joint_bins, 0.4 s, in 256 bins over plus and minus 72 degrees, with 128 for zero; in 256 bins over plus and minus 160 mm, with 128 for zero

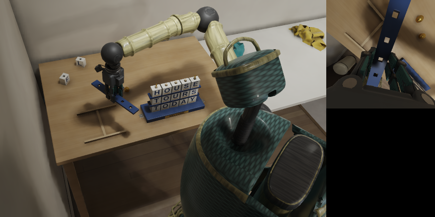R joints 109 37 83 114 -75 -87 78, 643 -48 187, 1 1 -100, -5 -100 -1, 36. Torso joints 588. Base. Camera -58 623 1178, 36 -56 -75, -80 -60 6

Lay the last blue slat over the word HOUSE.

132 148 135 144 134 120 88 56 128 128 128 128
